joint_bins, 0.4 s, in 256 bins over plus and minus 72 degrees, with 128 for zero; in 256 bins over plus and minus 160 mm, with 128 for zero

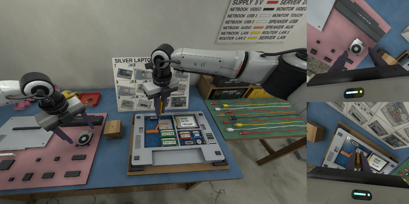R joints 94 14 -95 81 -85 87 -140, 494 -31 932, 0 0 -100, 44 -90 0, 17. L joints 95 68 -103 115 -92 81 -85, 404 318 889, 0 0 -100, 75 -67 0, 82. Torso joints 363. Base. Head 0 45. Camera 151 0 1335, 71 0 -71, 0 -100 0

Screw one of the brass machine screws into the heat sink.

126 128 128 128 126 127 106 0 128 128 128 128 128 128 128 164 128 128 128 128 128 128
